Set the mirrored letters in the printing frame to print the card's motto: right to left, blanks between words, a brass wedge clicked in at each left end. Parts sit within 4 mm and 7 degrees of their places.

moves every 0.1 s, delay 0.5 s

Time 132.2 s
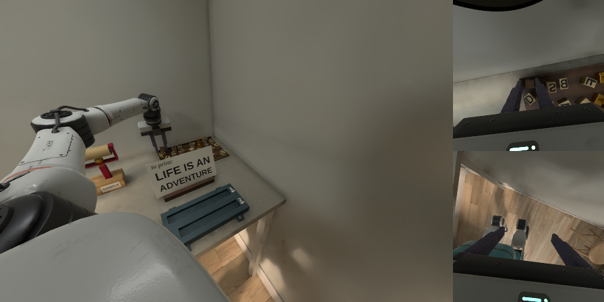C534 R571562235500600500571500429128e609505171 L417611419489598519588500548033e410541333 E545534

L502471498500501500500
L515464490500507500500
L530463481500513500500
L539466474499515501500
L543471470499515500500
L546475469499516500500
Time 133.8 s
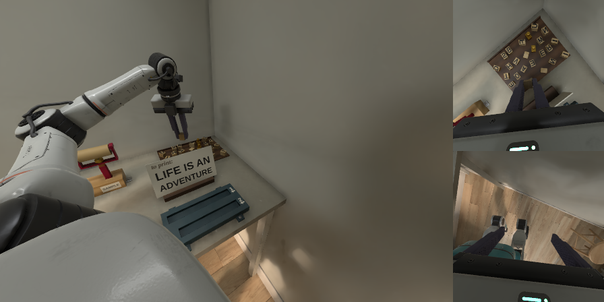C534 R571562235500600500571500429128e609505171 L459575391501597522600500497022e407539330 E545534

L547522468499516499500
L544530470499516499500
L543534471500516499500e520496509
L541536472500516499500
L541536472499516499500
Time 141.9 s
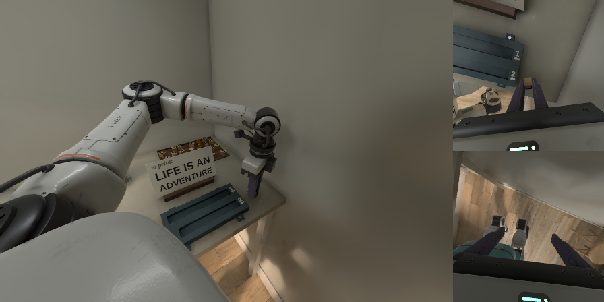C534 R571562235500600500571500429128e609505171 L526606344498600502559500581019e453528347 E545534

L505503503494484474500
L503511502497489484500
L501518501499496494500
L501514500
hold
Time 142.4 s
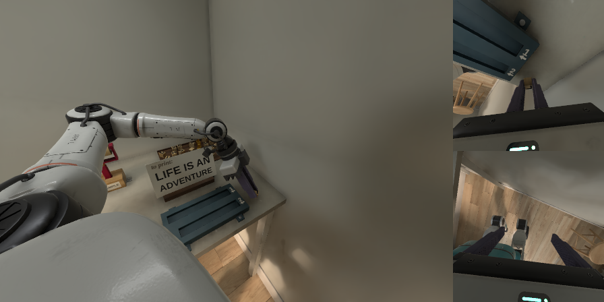C534 R571562235500600500571500429128e609505171 L528608345553584488523500597019e421540340 E545534

hold
hold
L499502500500500501513
hold
hold
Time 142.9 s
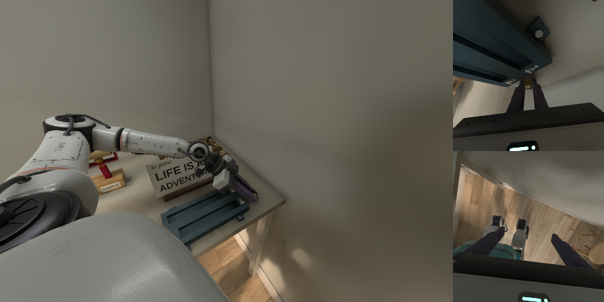C534 R571562235500600500571500429128e609505171 L529613345571570492511500599019e411544334 E545534

hold
hold
L501502502
L501494502
L501481502500500500500
L500476499501507503500
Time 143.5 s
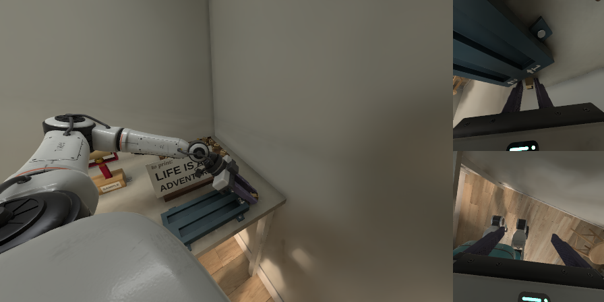C534 R571562235500600500571500429128e609505171 L529613345570571492511501599031e411544334 E545534

L497485496503520510500
L497492495504529514507
L497494495505532515500e541488522
L496494497508532514500e543484520
L496494498510532513500e541485516
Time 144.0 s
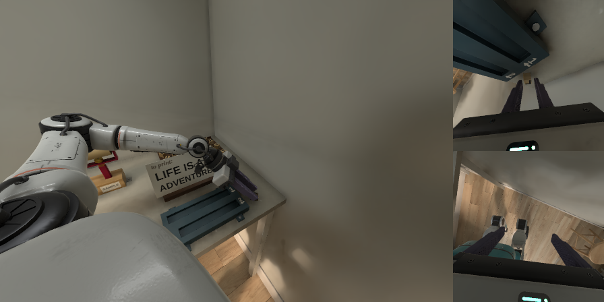C534 R571562235500600500571500429128e609505171 L528608345570571492512500599032e410543333 E545534

L497495499511532512500e541489513
L499496500513532511500e540489510
L500495501514531509500e533487506
L501495502515531507500
L502496502515531505500
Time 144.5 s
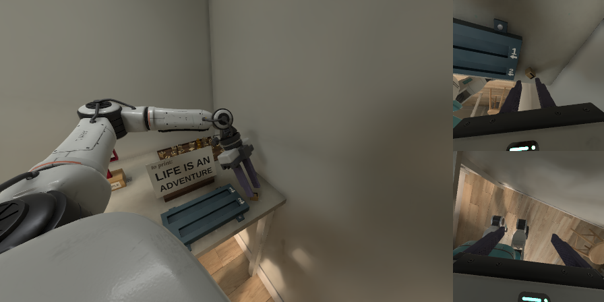C534 R571562235500600500571500429128e609505171 L527603343538588470563500578039e427538342 E545534

L504495503515531503500
L504497503513527501500
L503502502510519500500
L502504501506510500500
L501503500502504500500
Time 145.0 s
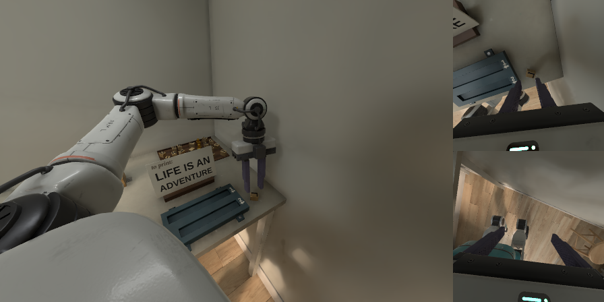C534 R571562235500600500571500429128e609505171 L526601344507598480595500532039e447532347 E545534

hold
L500501500
hold
hold
hold
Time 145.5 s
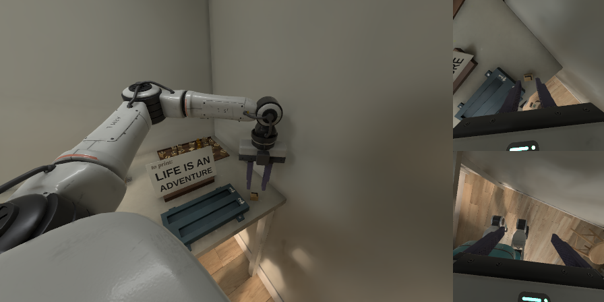C534 R571562235500600500571500429128e609505171 L528600345500600500599500489039e453529347 E545534

L499511499
L499522498
L499524499
L500519500e500505501
L500513500e501501500
L500508500500500500461
hold
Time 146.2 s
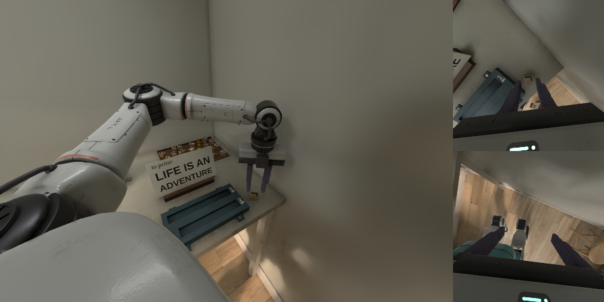C534 R571562235500600500571500429128e609505171 L528604345500600500599500489039e453530348 E545534

hold
hold
hold
hold
hold
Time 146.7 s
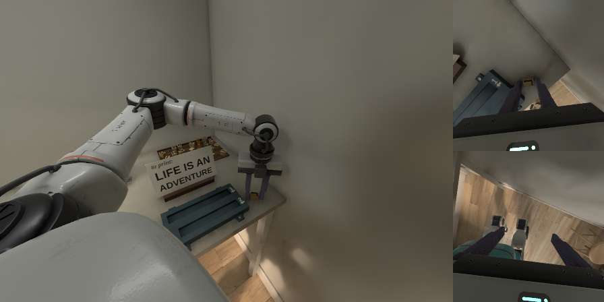C534 R571561235500600500571500429128e609505171 L528612345500600500599500489039e454532348 E545534

hold
L500485500
L498472500500502500500
L487471501501515502500
L475477501501529504500
L466485502501535504500
L462491503502536504500
L461495503503535505500e468501494
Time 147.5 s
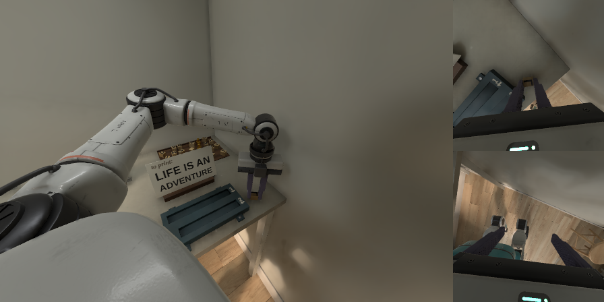C534 R571561235500600500571500429128e609505171 L528609344500600500599500489027e453532348 E545534

L463498502503533505500e469503493
L473503502502525503500e474504493
L484508501501516502500
L493507501501508501500
L498504500
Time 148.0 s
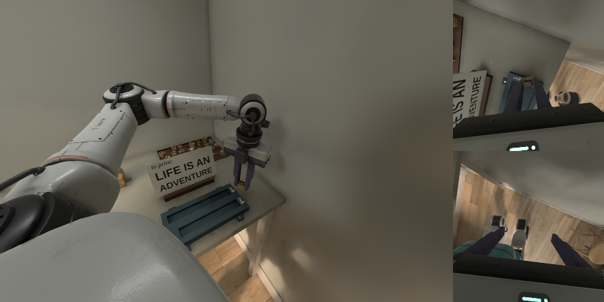C534 R571561235500600500571500429128e609505171 L514598345496600504581506442027e441530346 E545534

hold
hold
hold
L499504501
L498509501
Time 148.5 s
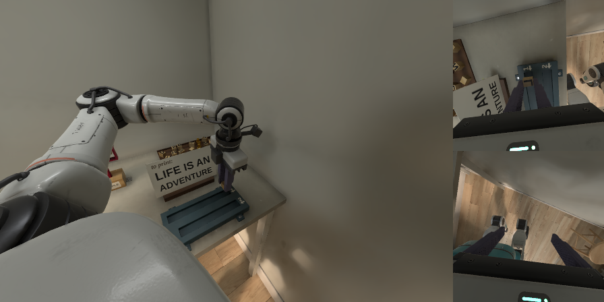C534 R571561235500600500571500429128e609505171 L501599346494599510551512415027e430531343 E545534

L498514501
L499516501
L501511499
L502505496499500499500
L501504498494500497500
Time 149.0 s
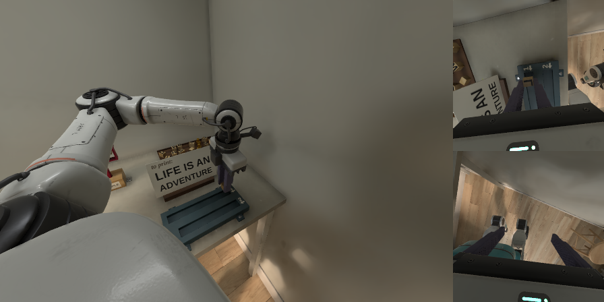C534 R571561235500600500571500429128e609505171 L500601346494599510551512415027e430532343 E545534

L500506501490500494500
L503505503492500495500
L505502504
L504500503
hold
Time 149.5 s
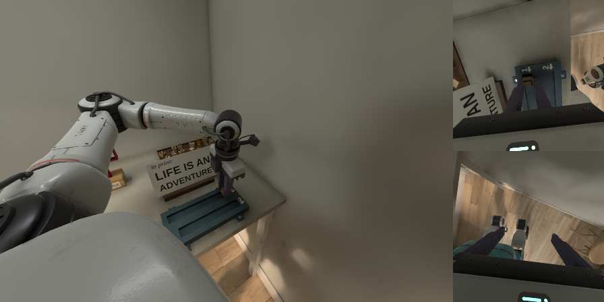C534 R571561235500600500571500429128e609505171 L500607346494599510551511415027e429534343 E545534

hold
hold
L500500500500500500510
L500500500500500500509
hold
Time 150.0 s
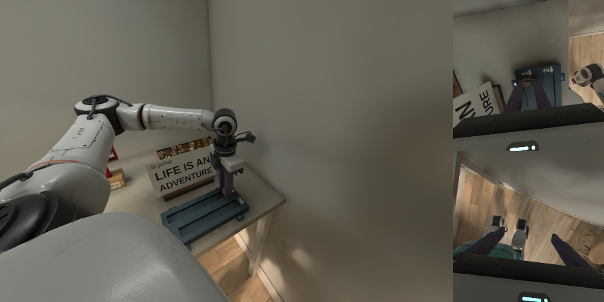C534 R571561235500600500571500429128e609505171 L502608347500600500552500414027e427536342 E545534

hold
L500498500
L500486500
L500472503500499500500
L499460515501495499500
L499454528502491497503
L499453537503489496500e500486498
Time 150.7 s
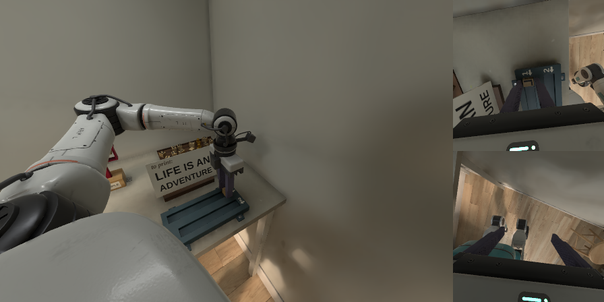C534 R571561235500600500571500429128e609505171 L502608347500600500552500414036e427536342 E545534

L498455541503489497500
L498459543503489497500
L498467546503489497500
L498491551504490497500
L498518553504490498500
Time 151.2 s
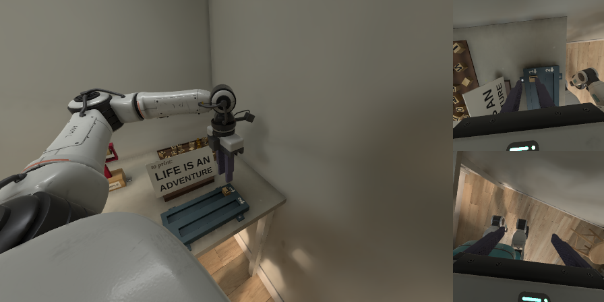C534 R571561235500600500571500429128e609505171 L502592354503600501558500418036e426532342 E545534

L497533553504489498500
L497536551505489497500
L497537550505490497500
L497537547505490498500
L498532536504492499500
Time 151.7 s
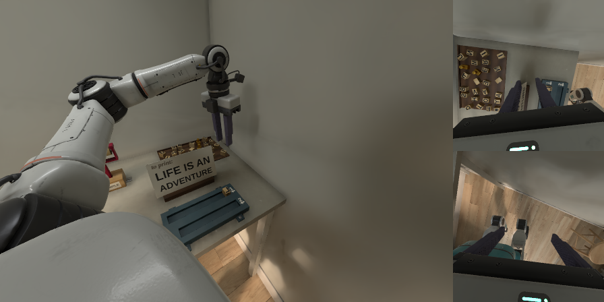C534 R571562235500600500571500429128e609505171 L501574379509599508574499432039e430527342 E545534

L499524523503495499500
L500514511
hold
L501502500501500500500
L500501499
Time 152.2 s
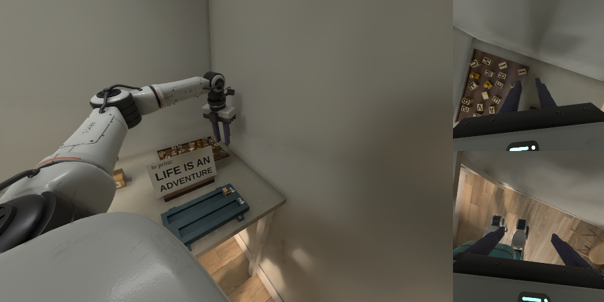C534 R571562235500600500571500429128e609505171 L499592407510598516586499449039e437532345 E545534

hold
hold
hold
L500511500
L499521500e499503500
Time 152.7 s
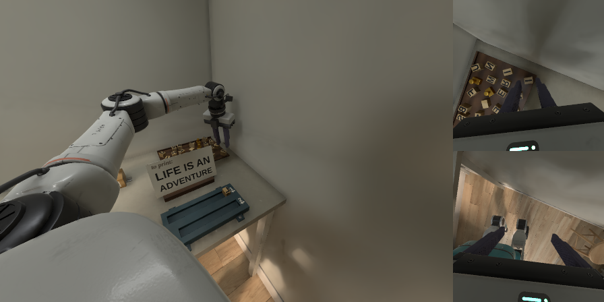C534 R571562235500600500571500429128e609505171 L498599413510598519588500453039e440535346 E545534

L499523500
L500518500
L500514500
L500508500500500500461
L500503500
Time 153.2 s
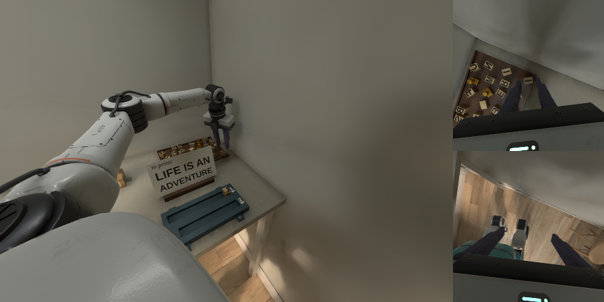C534 R571562235500600500571500429128e609505171 L498601413510598519588500453039e439535346 E545534

hold
hold
hold
hold
hold
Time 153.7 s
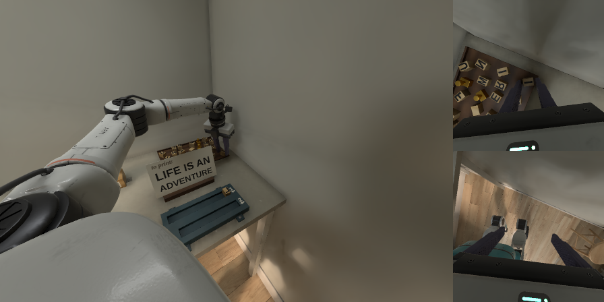C534 R571562235500600500571500429128e609505171 L498610413510598519588500453039e439538346 E545534

hold
L500486500
L500471498
L500459487500504501500
L499454474501508502500
L499454465501509502500
L498458459500509502500
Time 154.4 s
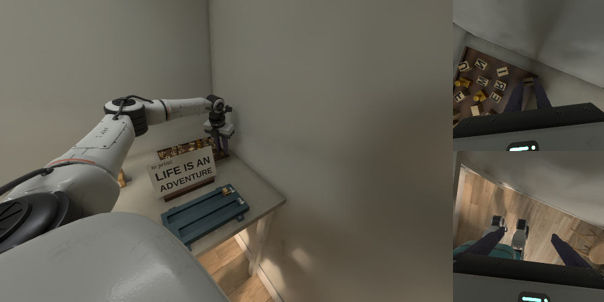C534 R571562235500600500571500429128e609505171 L498610413510598519588500453027e439538346 E545534

L499460456500509502500
L499462454500509502500
L499468451500510502500
L499479448500510502500
L498503449501509502500e484502492
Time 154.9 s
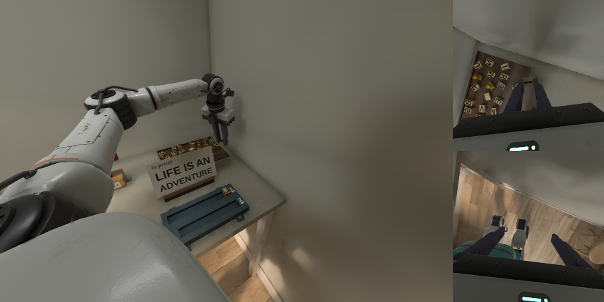C534 R571562235500600500571500429128e609505171 L498589403511597520583502444027e432532344 E545534

L499526451500509502500
L499539455500510502500
L499544457500510501500
L500544458500510501500
L500542462501509501500
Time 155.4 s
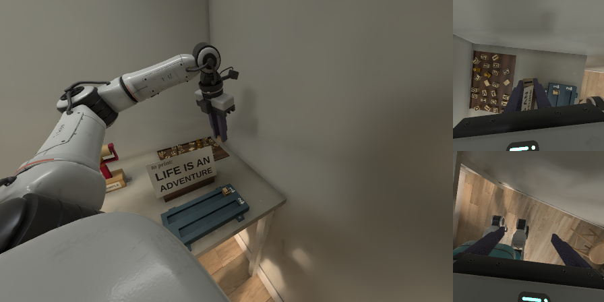C534 R571562235500600500571500429128e609505171 L497570377511597521572507430027e423530340 E545534

L499535473500507501500
L499526484499504500500
L500515493
L500505498500501500500
L500501500
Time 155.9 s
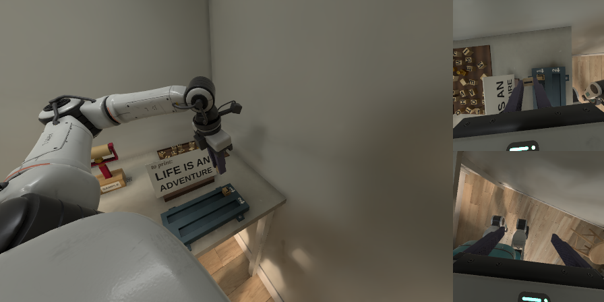C534 R571561235500600500571500429128e609505171 L497589352512597521557511419027e415536336 E545534

hold
hold
L499509501
L499516501
L501513498
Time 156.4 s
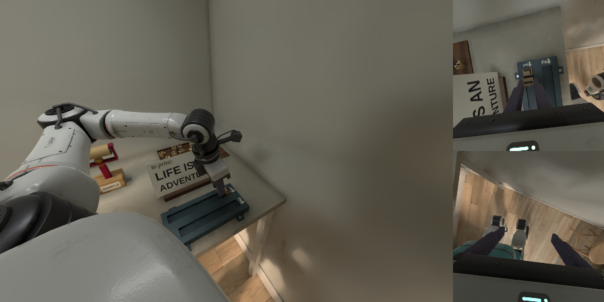C534 R571561235500600500571500429128e609505171 L496601344513597521551512415027e413538335 E545534

L502506496499500499500
L501505498495500497500
L500506500490500494500
L503505502492500495500
L505502504
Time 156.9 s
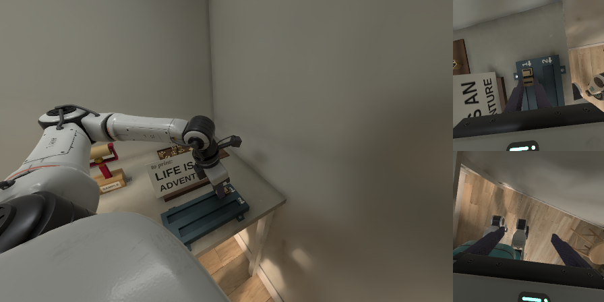C534 R571561235500600500571500429128e609505171 L496605344513597521551512415027e413539335 E545534

L504501503500500500500
hold
L500500500
hold
L500500500500500500510
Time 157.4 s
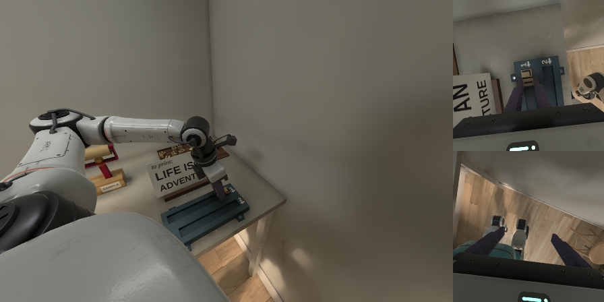C534 R571561235500600500571500429128e609505171 L497609344519598511552500414027e410541332 E545534

L500500500500500500509
hold
hold
L500498500
L500487500
L499474502500499500500
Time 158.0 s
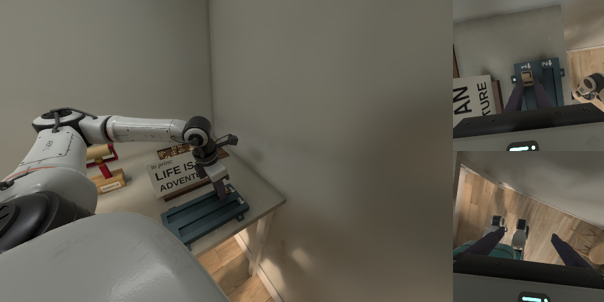C534 R571561235500600500571500429128e609505171 L498609345519598511552500414028e410541333 E545534

L495462510500494500500
L490454520500488500497
L487453526500485500500
L485455530500485501500
L483459535500486501500
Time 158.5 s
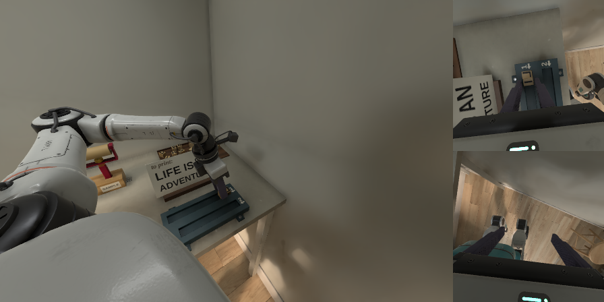C534 R571561235500600500571500429128e609505171 L498604345519598511552500415036e410540333 E545534

L481464539500486500500e505491502
L479474543500486500500e503491501
L477484548501486500500
L476496550501486501500
L475506550501486501500
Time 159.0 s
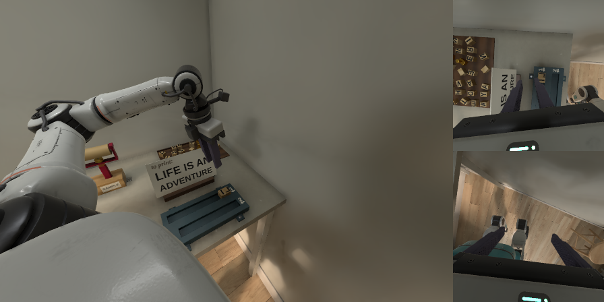C534 R571561235500600500571500429128e609505171 L491580358516598515571500429033e411538333 E545534

L475515550501485501500
L475520550501485501500
L476524548501486500500
L477527547501486500500
L477529546502486501500
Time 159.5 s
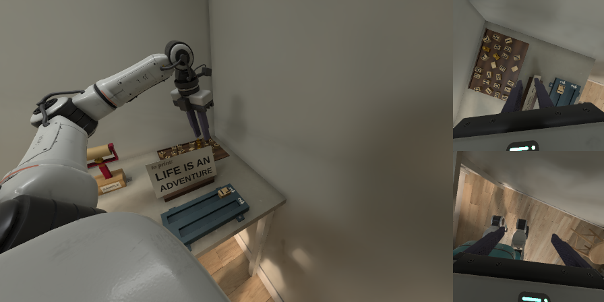C534 R571562235500600500571500429128e609505171 L479570383511598518587499451033e413534334 E545534

L478530545502486501500
L478531544501486501500e524496511
L479530542501486501500e530499513
L485524533502489500500e526503510
L491521520502494501500
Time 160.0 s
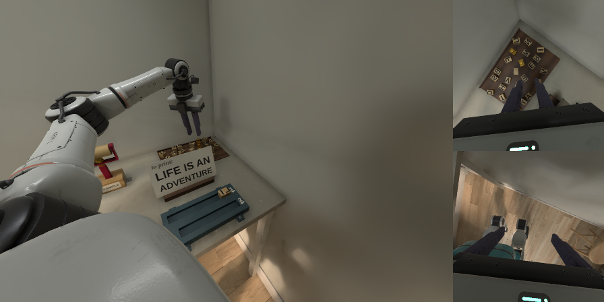C534 R571562235500600500571500429128e609505171 L465582410506598520597499477033e417535337 E545534

L495512510502497501500
L499505503
hold
L500501500
hold
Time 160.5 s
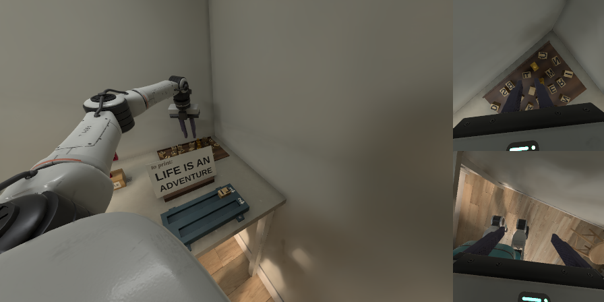C534 R571562235500600500571500429128e609505171 L455597430501598521600499500033e431534344 E545534

hold
hold
L500511501500501500500
L500522501
L501523501
L500519500
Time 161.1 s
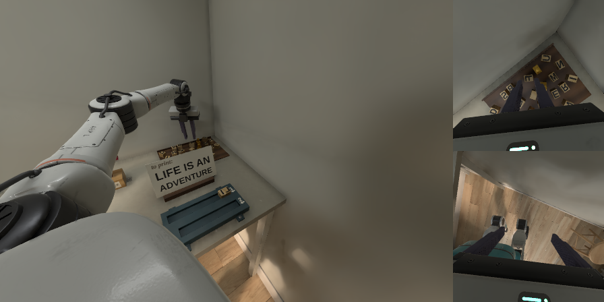C534 R571561235500600500571500429128e609505171 L454599431500598522600500502033e433535345 E545534

L500513500
L500507500500500500467
L501503500
hold
hold
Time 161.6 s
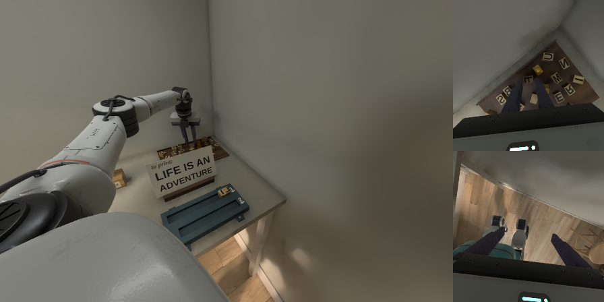C534 R571561235500600500571500429128e609505171 L454606432500598522600500501033e433538345 E545534

hold
hold
hold
hold
L499488500
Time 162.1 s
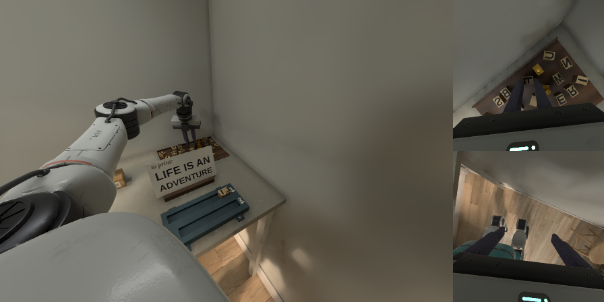C534 R571561235500600500571500429128e609505171 L454610432500598522600500501027e434539345 E545534

L499476500
L500473500
L501477500
L501487500
hold
L499500500
hold
B498500500
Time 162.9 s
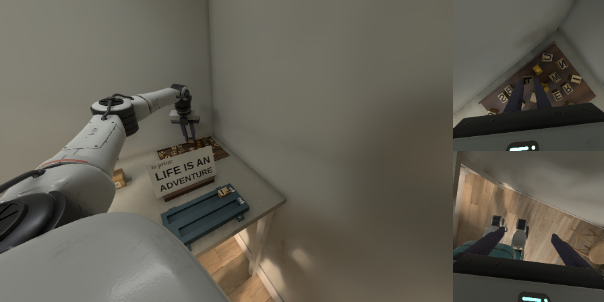C534 R571561235500600500571500429128e609505171 L454602432500598522600500501027e433537345 E545534

B490500500
B478500500
B469500500
B472500500
B486500500
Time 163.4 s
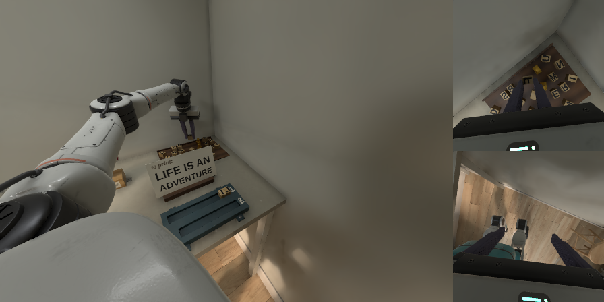C534 R571561235500600500571500429128e609505171 L454599432500598522600500501027e434535345 E545534

hold
hold
hold
hold
hold
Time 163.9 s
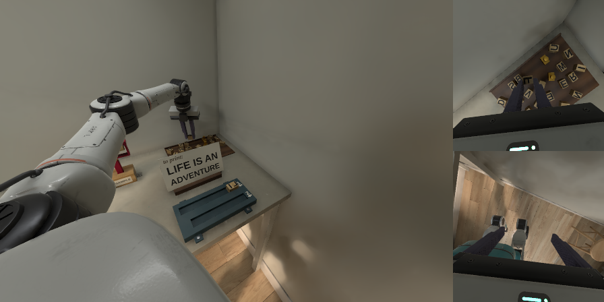C534 R571561235500600500571500429128e609505172 L454598432500598522600500501027e434535345 E545534

hold
L505492490500503500500
L512484478500507501500
L518476467500511501500
L522471460499514501500
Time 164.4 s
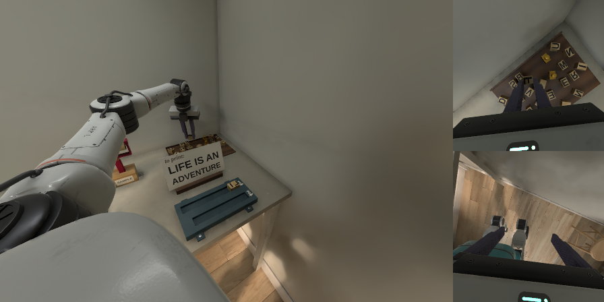C534 R571561235500600500571500429128e609505171 L454599432500598522600500501027e434535345 E545534

L524468457499515502500
L525468456499515502500
L525469455499515502500
L525470455499516501500
L525473453499516501500
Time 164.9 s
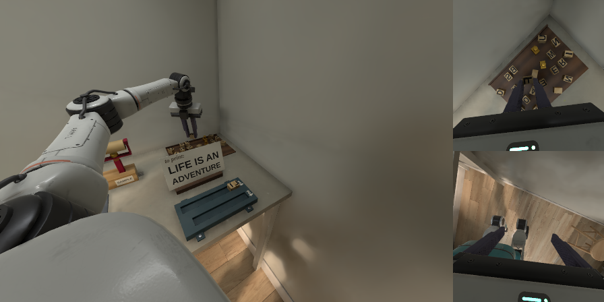C534 R571561235500600500571500429128e609505171 L460590421501597523599502488027e425534341 E545534

L527477452499515502500
L528486450500515502500
L529496449500515501500e500495499
L527513452499515501500
L525528456499516501500
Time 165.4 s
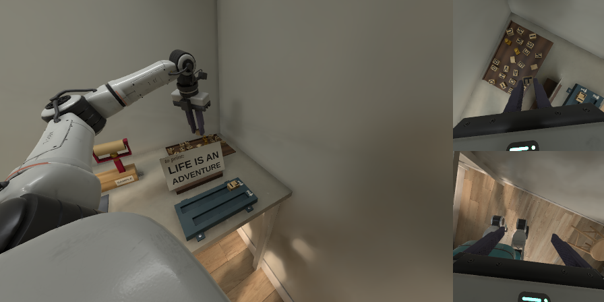C534 R571561235500600500571500429128e609505171 L474573396504597523591505460027e416534337 E545534

L522539460500516501500
L520544464500515501500
L518546468500515501500
L517545470500515501500
L512537478500511500500
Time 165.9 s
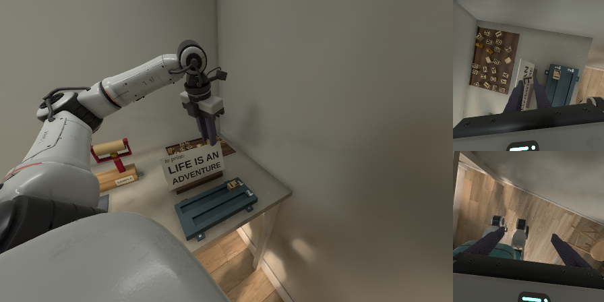C534 R571561235500600500571500429128e609505171 L489572370507597523576509436027e416532336 E545534

L507527487500507500500
L503515494
L501506498
hold
L500500501
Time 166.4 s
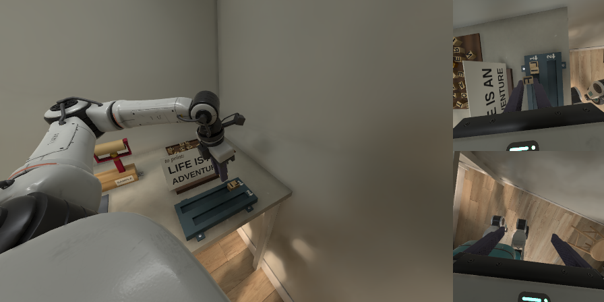C534 R571561235500600500571500429128e609505171 L499596351511597522555512417027e416536337 E545534

hold
hold
hold
L499508501
L498515501500499500500
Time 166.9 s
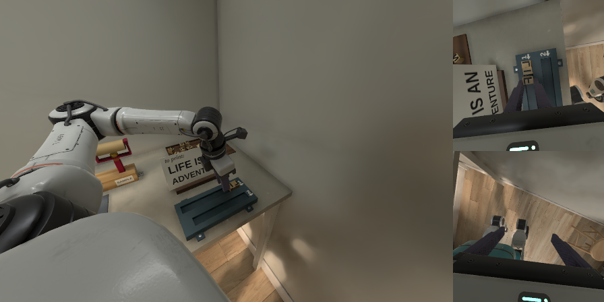C534 R571561235500600500571500429128e609505171 L500602349512597521552512415027e417537337 E545534

L500512499
L502506497499500499500
L501505498494500496500
L500506501490500494500
L501505502493500495500
L503502503
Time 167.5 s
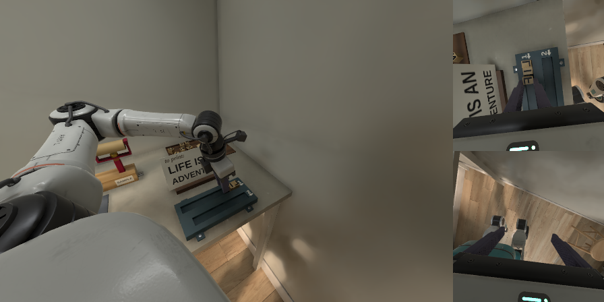C534 R571561235500600500571500429128e609505171 L500605350512597521552512416027e417538337 E545534

L502500503
hold
hold
hold
hold
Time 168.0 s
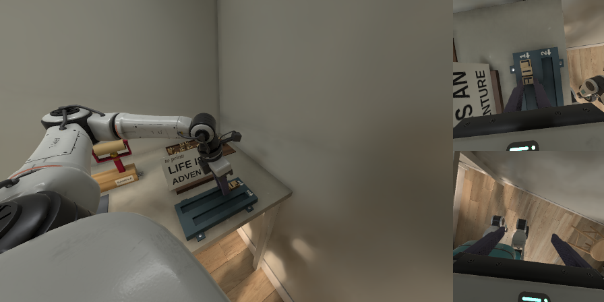C534 R571561235500600500571500429128e609505171 L501608350519598512553500415027e413540335 E545534

L500500500500500500510
L500500500500500500509
hold
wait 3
L500493500
L500479500
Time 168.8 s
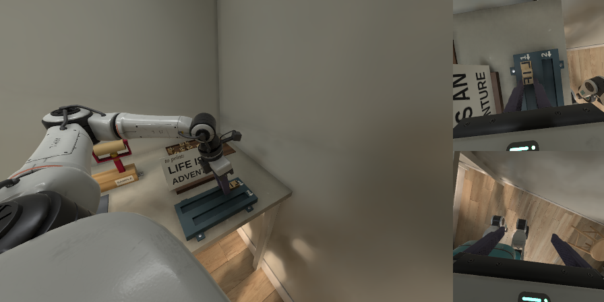C534 R571561235500600500571500429128e609505171 L501608350519598511553500415027e414540335 E545534

L495464505499493502500
L485453513497480504500e503488501
L477450519496473504500
L472451522496472504500
L468456525495472504500
